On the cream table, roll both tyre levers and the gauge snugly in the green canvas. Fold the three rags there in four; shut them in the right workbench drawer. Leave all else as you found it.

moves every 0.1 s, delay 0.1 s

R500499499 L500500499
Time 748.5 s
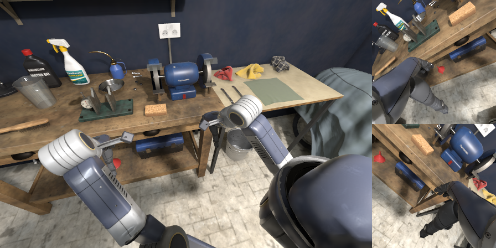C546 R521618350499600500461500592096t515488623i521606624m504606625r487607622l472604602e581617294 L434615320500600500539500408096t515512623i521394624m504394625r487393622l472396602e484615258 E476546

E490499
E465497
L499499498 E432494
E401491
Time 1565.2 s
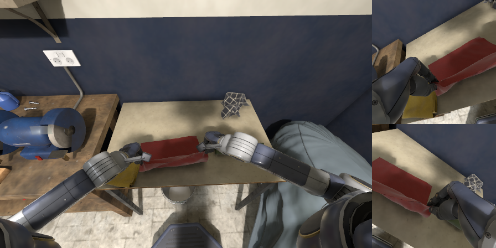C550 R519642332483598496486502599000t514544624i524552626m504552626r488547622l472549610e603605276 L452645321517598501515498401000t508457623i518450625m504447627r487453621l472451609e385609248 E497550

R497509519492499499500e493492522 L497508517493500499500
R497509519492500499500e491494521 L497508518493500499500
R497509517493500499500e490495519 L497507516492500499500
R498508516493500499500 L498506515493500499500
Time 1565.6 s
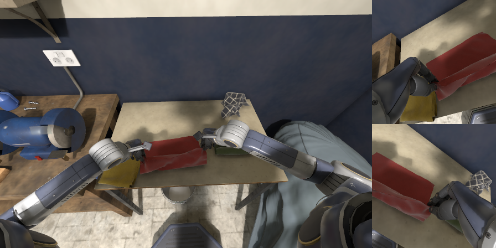C550 R517647339484597484485514598000t514544624i524552626m504552626r488547622l472549610e599602284 L451649328519598489515486402000t508457623i518450625m504447627r487453621l472451609e386608256 E497550

R498509517493500499500 L498508515494500499500
R497511517494500499500 L498510515494500499500
R497512518494500499500 L497511516493500499500
R497513518494501499500 L497512516493500499500
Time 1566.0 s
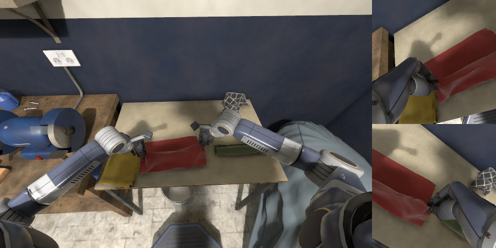C550 R516652348486595472486526596000t514544624i524552626m504552626r488547622l472549610e594601292 L450654336521595477514474404000t508456623i518450625m504447627r487453621l472451609e388607264 E497550

R498513518494501499500 L498512516494500499500
R498513517494500499500 L498511516494500499500
R497512517494500499500 L497511515494500499500e505494520
R497511517494500499500 L497511515494500499500
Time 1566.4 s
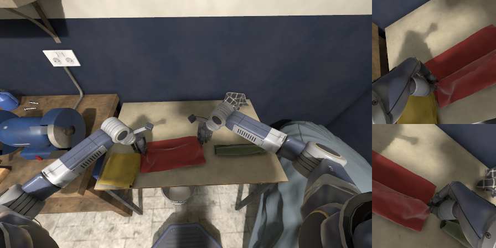C550 R515657354487592464486534593000t514544624i524552626m504552626r488547622l472549610e587600298 L449659342522592469513466407000t508456623i518450625m504447627r487453621l472451609e390606272 E497550

R498508516494500498500e483491517 L497508515494500500500
R498505515495500498500 L498504514494500500500
R498504514495499498500 L498502513495500500500
R498504512495499498500 L498501512495500500500
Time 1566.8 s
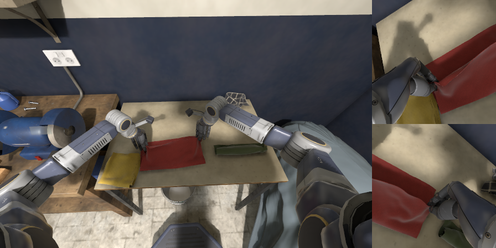C550 R514661362490589454487544589000t514544624i524552626m504552626r488547622l472549610e580596305 L448661349522589459513456411000t508456623i518450625m504447627r487453621l472451609e394603280 E497550

R498502507 L499500507
hold
R501499499
hold
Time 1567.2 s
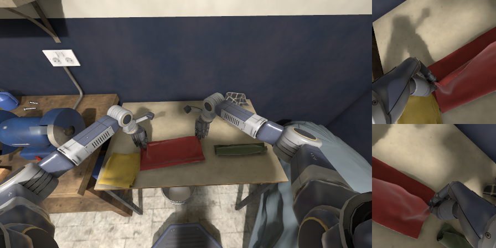C550 R514661363491588453487545588000t514544624i524552626m504552626r488547622l472549610e577596307 L448661350522588458513455412000t508456623i518450625m504447627r487453621l472451609e395602283 E497550

hold
hold
hold
hold
hold
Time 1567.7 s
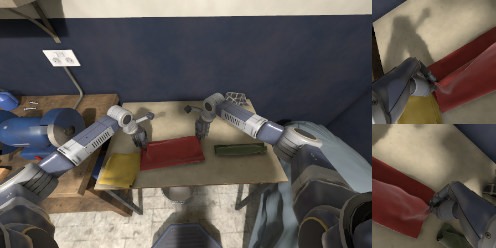C550 R514661363491588454487545588000t514544624i524552626m504552626r488547622l472549610e577596307 L448661350522588458513455412000t508456623i518450625m504447627r487453621l472451609e395602282 E497550

R499503505497501500500 L498503504497498497500
R498507511493501500500 L496508510494497494500
R497509514492500500500 L496510513493496492500
R498509514492500499500 L496510513494496492500
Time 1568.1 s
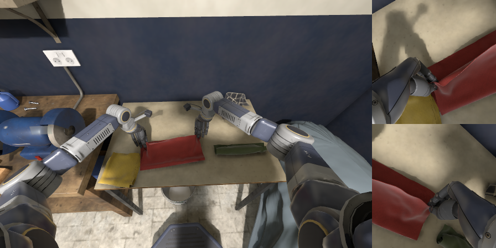C550 R513664367490584446488552584000t514544624i524552626m504552626r488547622l472549610e569595311 L447664354531583453513447416000t508456623i518450625m504447627r487453621l472451609e398603285 E497550

R499509510493501499500 L496509510494497494500
R499508507494500499500 L497508506495498496500
R499509506495500499500 L498508505495498497500
R499509504496500500500 L499508505496498497500
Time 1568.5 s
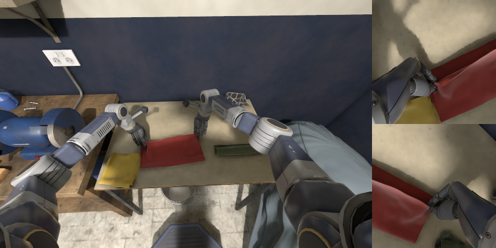C550 R513669372491577437489562578000t514544624i524552626m504552626r488547622l472549610e555592315 L446669358539575446511438422000t508457623i518450625m504447627r487453621l472451609e402603290 E497550

R500505501498500500500 L499505503498499498500
L500501500
hold
hold
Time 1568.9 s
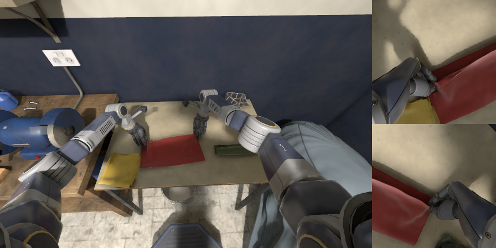C550 R513670372491577436489563577000t514544624i524552626m504552626r488547622l472549610e551592315 L446669358540574446511437423000t508457623i518450625m504447627r487453621l472451609e404603291 E497550

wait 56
Rt503520491
hold
hold
hold
hold
hold
hold
hold
hold
hold
hold
hold
hold
hold
hold
hold
hold
hold
hold
hold
hold
hold
hold
hold
hold
hold
hold
R500499499 L500499500
R500499500t502515494i496489496m500495497r499503500l500502500 L500499501t509484494i502511496m500506496r500497500l500497500
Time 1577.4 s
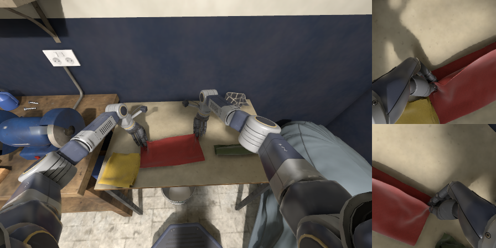C550 R512670372491577437489563577000t514544624i524552626m504552627r488547622l472549610e550592315 L445670359540574446511437423000t508457623i518450625m504447627r487453621l472451609e404602291 E497550

R500499500501500500500t501500498i498500499m500504498r499511501l498511501 L500499501t508499498i503499499m500497497r500489501l499490501
R501499499502500500500t501486500i499512500m500511498r500516501l499517500 L500499501t507513501i503487501m500488500r500485501l499483501
R501499499t502483500i499514500m501512499r500517501l501515500 L500499501t507515501i501483500m500488499r500484500l500483500
R501499500502500500500t502484501i499516499m500511500r501510499l501510499 L500499502t506516501i500482499m500490500l501490499
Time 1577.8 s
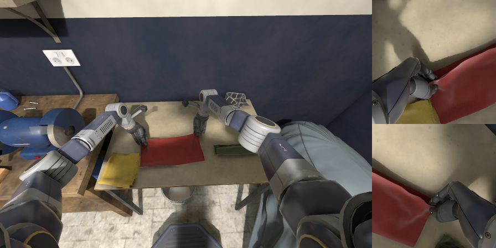C550 R512670373491578438489561578011t515534624i522560627m504561625r487562623l471564610e551592315 L445670359540574446511437423012t514466624i521442626m504437626r487439622l471436610e405602292 E497550

R500498504504500500500t500492501i499507499l501505499 L498499506t501508500i500491499m500496499r500494499l501495499
R500499507506500501500t500498500i500501499m500502500 L497499509t500502500i500498500m500499500
R500498509508500501500t500501500 L498499511t499499500r500499500
R500498509508500501500 L498499511
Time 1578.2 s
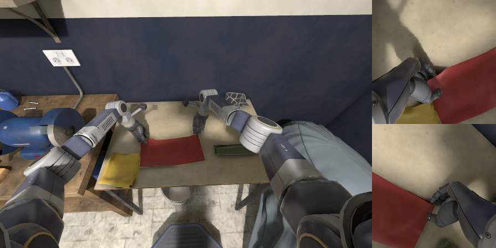C550 R512670377491584446488553584024t515527624i521566625m504567625r488567622l472569609e553592315 L444670364540574446511437423025t515473624i521433625m504433625r487433621l472431609e408600295 E497550

R500498509508500502500 L498499512
R500498508508500502500 L497498511
R501491506508500501500 L498491509504500503500
R502483503509500500500e521496499 L499484507508501505500e489493498
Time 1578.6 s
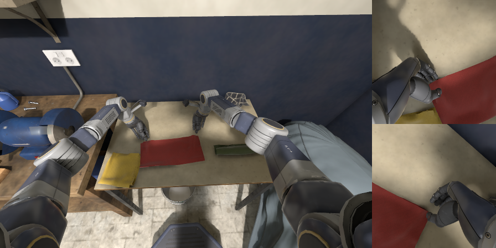C550 R512667381489589456487542590024t515527624i521566625m504566625r488567622l472569609e558593313 L443667369538577448512441421025t515473624i521434625m504434625r487433621l472431609e411598299 E497550

R502479502510499500500 L499481506510502506500
R502479501509499500500 L499481506510503506500
R502480502509500500500 L499481507510503506500
R502482503509500500500 L499483506509502506500
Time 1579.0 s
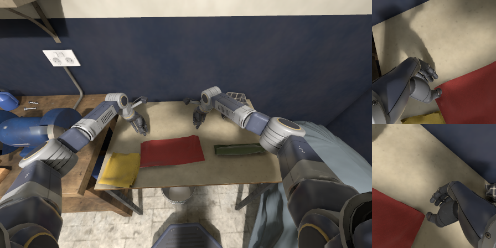C550 R513659384490595470487529595024t515527624i521566625m504566625r488567622l472569609e568591312 L442660373529587460513454412025t515473624i521434625m504434625r487433621l472431609e405595297 E497550

R501489501 L500489503505501504500
R500495499 L501496500502501501500
R500499499 L501499499
hold
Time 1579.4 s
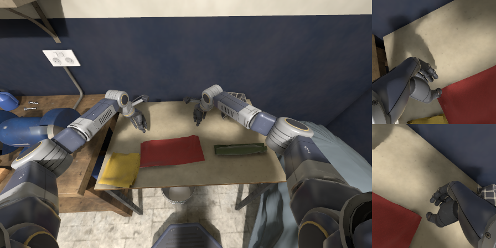C550 R513657384490595472487527595024t515527624i521566625m504566625r488567622l472569609e570591312 L442658374527589462513458410025t515473624i521434625m504434625r487433621l472431609e403594296 E497550

hold
hold
L506498496503507500500t500504500i500496500m500496500r500496500l500496500
L512496493505514500500t500513500i500487500m500487500r500488500l501489500
L515496491506517501500t500514500i500486500m500486500r500488500l500486500
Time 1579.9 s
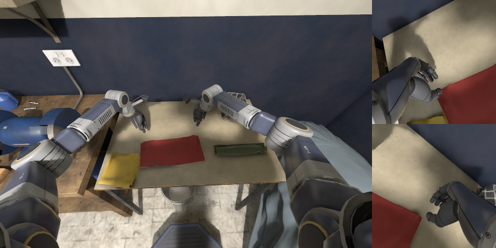C550 R513657384490595472487527595024t515527624i521566625m504566625r488567622l472569609e570591312 L443658373524590463507460409028t515475624i521432625m504431625r487431621l472429609e402595295 E497550

L515496491506517501500r500489500l500490500
L515496491506517501500e497500497
L514496492506517500500
L514495492506517500500
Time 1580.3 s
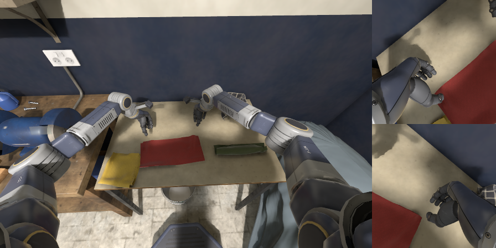C550 R513657384490595472487527595024t515527624i521566625m504566625r488567622l472569609e570591312 L449656370513593466483468407053t515487624i521419625m504419625r487418622l472417609e401596293 E497550

L514496491506517500500
L514496491506517501500
L514496491506517501500
L514496491507517500500
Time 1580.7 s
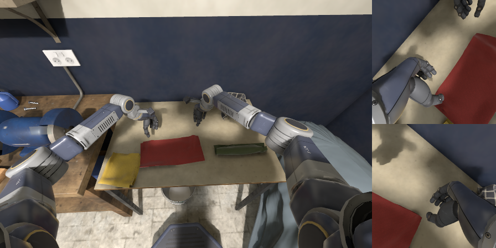C550 R513657384490595472487527595024t515527624i521566625m504566625r488567622l472569609e570591312 L455655367504596473459477412053t515487624i521419625m504419625r487418622l472417609e400598291 E497550

L514496491507517500500e499500499
L514496491506517500500
L514497491506516500500
L513502490505516499500
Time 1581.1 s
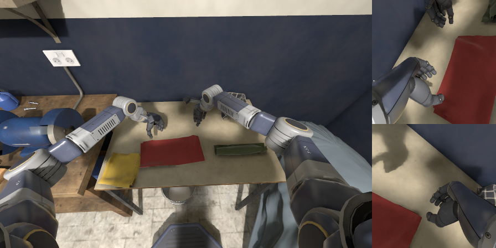C550 R513657384490595472487527595024t515527624i521566625m504566625r488567622l472569609e570591312 L461654364498598482438485423053t515487624i521419625m504419625r487418622l472417609e399599290 E497550

L512507489503515499500
L512509489503515498500
L512510489503515498500
L512510489503515498500
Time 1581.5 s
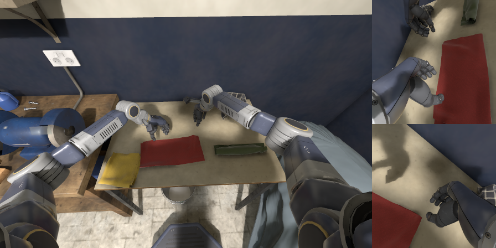C550 R513657384490595472487527595024t515527624i521566625m504566625r488567622l472569609e570591312 L466657360497599488421490439053t515487624i521419625m504419625r487418622l472417609e401602289 E497550

L512509489503515498500
L512509489503515498500e505504501
L511509489503515498500e505504501
L511510489503515498500e506505501
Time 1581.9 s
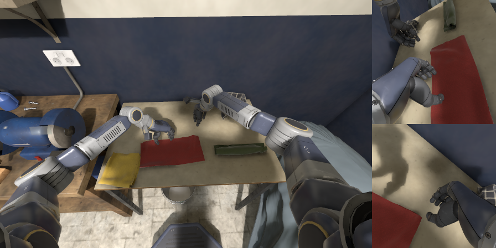C550 R513657384490595472487527595024t515527624i521566625m504566625r488567622l472569609e570591312 L472662355498600494408496461053t515487624i521419625m504419625r487418622l472417609e403605288 E497550

L511510489504514498500
L512509489504514498500
L511508490503514498500
L507505494501509499500
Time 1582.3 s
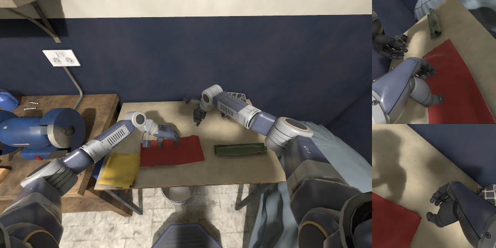C550 R513657384490595472487527595024t515527624i521566625m504566625r488567622l472569609e570591312 L477666351500600500402500482053t515487624i521419625m504419625r487418622l472417609e405607288 E497550

hold
hold
hold
hold
hold
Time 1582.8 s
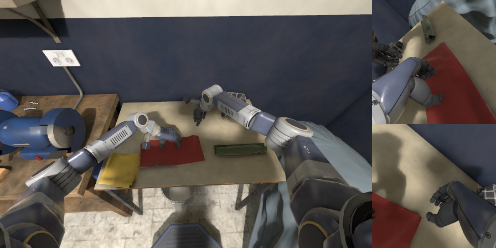C550 R513657384490595472487527595024t515527624i521566625m504566625r488567622l472569609e570591312 L477667351500600499401500485053t515487624i521419625m504419625r487418622l472417609e406607288 E497550

L500505498
L501510499
L502512499501500500500
L502512499
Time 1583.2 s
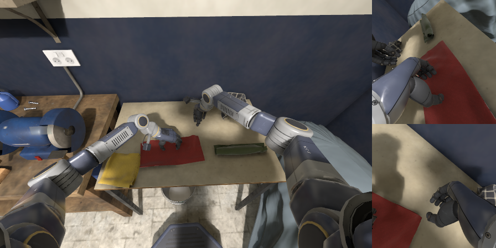C550 R513657384490595472487527595024t515527624i521566625m504566625r488567622l472569609e570591312 L478670351500600500401500485053t515487624i521419625m504419625r487418622l472417609e407609288 E497550

L501512499
L501510499
L501506499
hold
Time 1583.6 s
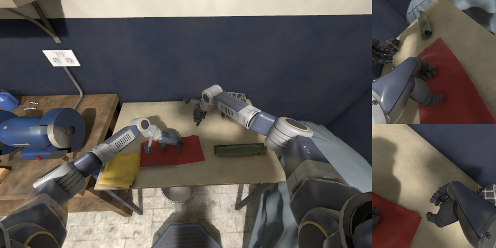C550 R513657384490595472487527595024t515527624i521566625m504566625r488567622l472569609e570591312 L478675351500600500401500485053t515487624i521419625m504419625r487418622l472417609e409611287 E497550

L500500499500501501500
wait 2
Lm500499500
Li500499500
hold
L500501499
L500502499
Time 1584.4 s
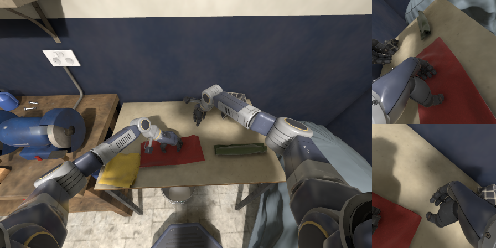C550 R513657384490595472487527595024t515527624i521566625m504566625r488567622l472569609e570591312 L478675351500600500401500486054t515488624i521419625m504419625r487418622l472417609e409610288 E497550

hold
hold
L500502499
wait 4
Lt500495500i500505500m500504500r500505500l500505500
hold
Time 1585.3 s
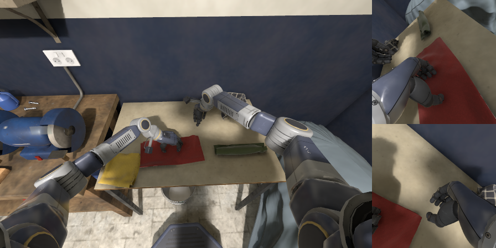C550 R513657384490595472487527595024t515527624i521566625m504566625r488567622l472569609e570591312 L478675351500600500401500486051t515486624i521420625m504420625r487420622l472419609e409611288 E497550

Lt500495500i500505500m500505500r500505500l500505500
Lt500496500i500505500m500505500r500505500l500505500
Lt500496500i500505500r500505500l500505500
Lt500496500i500505500m500504500r500505500l500505500
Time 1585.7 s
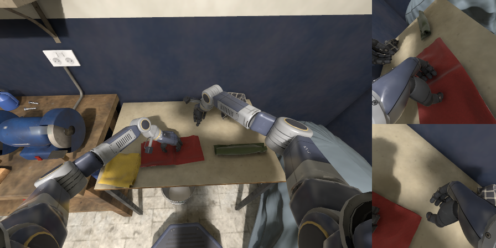C550 R513657384490595472487527595024t515527624i521566625m504566625r488567622l472569609e570591312 L478675351500600500401500486043t515483624i521425625m504425625r487426622l472426609e409611288 E497550

L499503499t500496500i500505500m500504500r500505500l500505500
Lt500496500i500505500m500504500r500505500l500505500
Lt500495500i500505500m500504500r500505500l500505500
L499502498t500495500i500505500m500504500r500505500l500505500
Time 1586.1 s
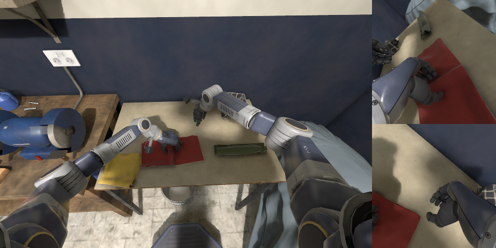C550 R513657384490595472487527595024t515527624i521566625m504566625r488567622l472569609e570591312 L478675351500600500401500486037t515480624i521428625m504429625r487432622l472431609e409611288 E497550

Lt500495500i500505500m500504500r500505500l500505500
Lt500495500i500505500m500504500r500505500l500505500
Lt500494500i500505500m500505500r500505500l500505500
Lt500494500i500506500m500505500r500505500l500505500
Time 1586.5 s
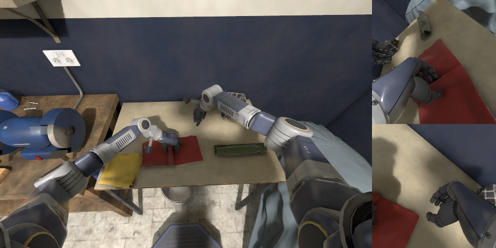C550 R513657384490595472487527595024t515527624i521566625m504566625r488567622l472569609e570591312 L478675351500600500401500486027t515475625i521433626m504434625r487438622l472437609e409610288 E497550

L500503499t500494500i500506500m500505500r500505500l500505500
Lt500494500i500506500m500505500r500505500l501506500
Lt500493500i500506500m500505500r500505500l501506500
Lt500493499i500507499m500505500r500505500l500506500
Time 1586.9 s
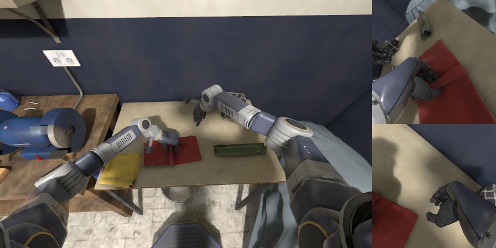C550 R513657384490595472487527595024t515527624i521566625m504566625r488567622l472569609e570591312 L478675351500600500401500486014t515468625i521439626m504441625r487445622l473445609e409610288 E497550

L498502499t500493499i500507499m500505500r500506500l500505500
Lt500493499i500507499m500505500r500506500l500505500
Li500506500m500505500r500506500
L499503498t500498500i500506500m500506500
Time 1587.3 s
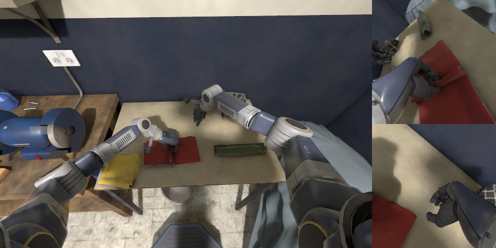C550 R513657384490595472487527595024t515527624i521566625m504566625r488567622l472569609e570591312 L478675351500600500401500486007t515466625i521444626m504445626r487451622l472450609e409610288 E497550

Li500503499m500507499
L498503498t501495499i500504499m500502499
L498502499t501489497i500506498m500503498
Lt501485496i499508498m501503498
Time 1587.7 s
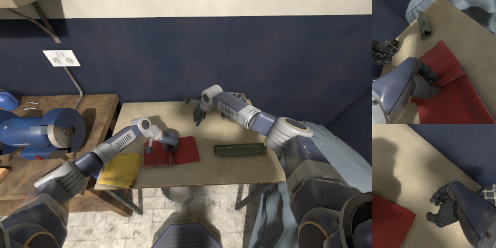C550 R513657384490595472487527595024t515527624i521566625m504566625r488567622l472569609e570591312 L478675351500600500401500486005t515466625i521446626m504446626r487453622l472451609e409610288 E497550

L499503499t501484495i499509497m501505498
hold
hold
L499502499
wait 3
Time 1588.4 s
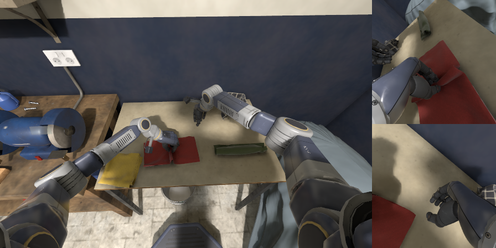C550 R513657384490595472487527595024t515527624i521566625m504566625r488567622l472569609e570591312 L478675351500600500401500486003t515465625i521448626m504446626r487453622l472451609e409611288 E497550

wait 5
L500503498
hold
L499502498500500500500
hold
hold
hold
L500503499
hold
hold
L499502499
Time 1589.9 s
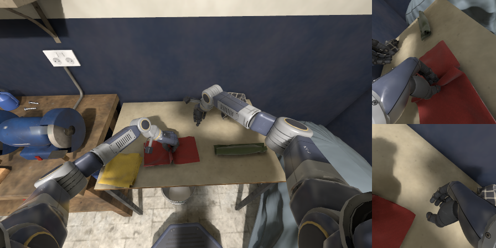C550 R513657384490595472487527595024t515527624i521566625m504566625r488567622l472569609e570591312 L478675351500600500401500486002t515464625i521448626m504446626r487453622l472451609e409611288 E497550

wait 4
L500500499t502480493i499510496m500506497
Lt502476491i499512495m500508497
L500500499t502476491i499512495
L500498499
L500495499t501477491i498512495m501508496
L500491499t501477491
L500489499
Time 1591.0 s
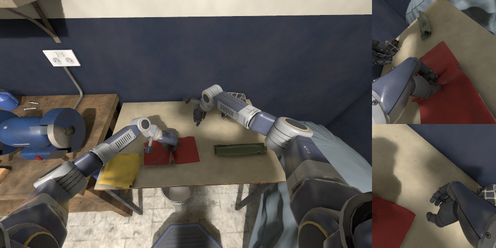C550 R513657384490595472487527595024t515527624i521566625m504566625r488567622l472569609e570591312 L478673351500600500401500486000t516462625i522448626m504446626r487453622l472451609e408610288 E497550

L500489499
L500489499
L500489499
L499486499
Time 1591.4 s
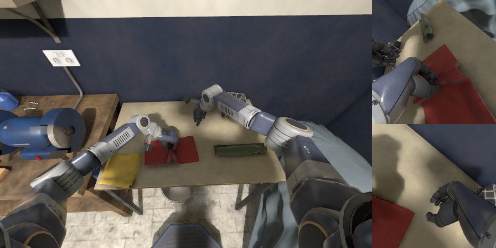C550 R513657384490595472487527595024t515527624i521566625m504566625r488567622l472569609e570591312 L478668351500600500401500486000t516462625i521448626m504446626r487453622l472451609e407609288 E497550

L500483499
L500481499
L500481499e495491505
L500481499
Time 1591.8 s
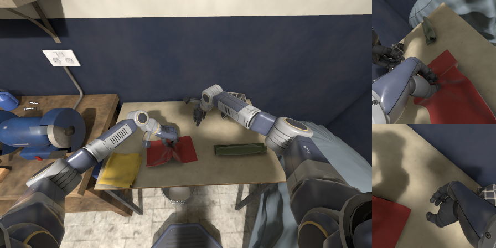C550 R513657384490595472487527595024t515527624i521566625m504566625r488567622l472569609e570591312 L478660351500600500401500486000t516462625i521448626m504446626r487453622l472451609e405606289 E497550

L501482498
L500481499
L500481499
L500481499
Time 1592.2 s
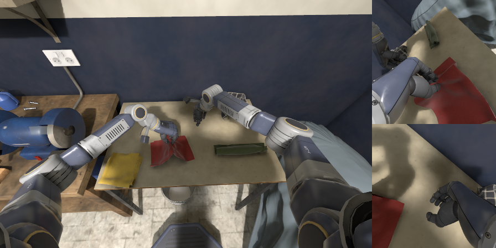C550 R513657384490595472487527595024t515527624i521566625m504566625r488567622l472569609e570591312 L478652351500600500401500486000t516462625i521448626m504446626r487453622l472451609e403603290 E497550

L500482499
L500483499
L501483499e497490505
L500483498
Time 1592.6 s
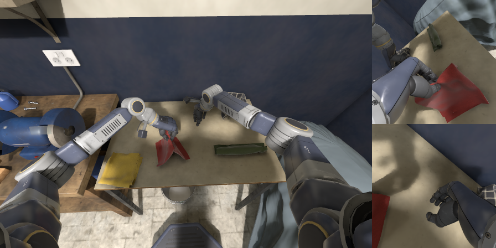C550 R513657384490595472487527595024t515527624i521566625m504566625r488567622l472569609e570591312 L478645351500600500401500486000t516462625i521448626m504446626r487453622l472451609e402600292 E497550

L500484499
L501484499
L501483499
L500483499
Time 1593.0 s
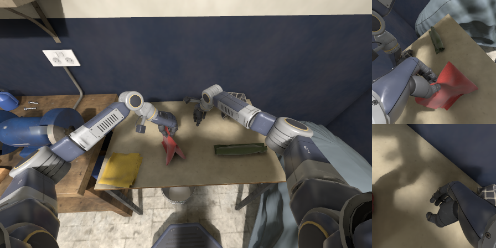C550 R513657384490595472487527595024t515527624i521566625m504566625r488567622l472569609e570591312 L478639351500600500401500486000t516462625i521448626m504446626r487453622l472451609e401597293 E497550

L500484499
L500484499
L500484499
L500490499
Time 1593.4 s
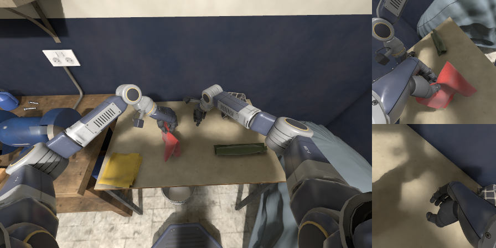C550 R513657384490595472487527595024t515527624i521566625m504566625r488567622l472569609e570591312 L478631351500600500401500486000t516462625i521448626m504446626r487453622l472451609e401594294 E497550

hold
hold
hold
hold
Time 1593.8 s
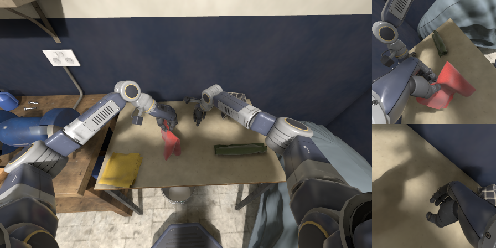C550 R513657384490595472487527595024t515527624i521566625m504566625r488567622l472569609e570591312 L478630351500600500401500486000t516462625i521448626m504446626r487453622l472451609e401594294 E497550

hold
hold
hold
hold
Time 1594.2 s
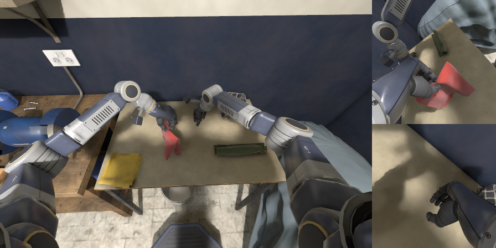C550 R513657384490595472487527595024t515527624i521566625m504566625r488567622l472569609e570591312 L478630351500600500401500486000t516462625i521448626m504446626r487453622l472451609e401594294 E497550

hold
hold
hold
hold
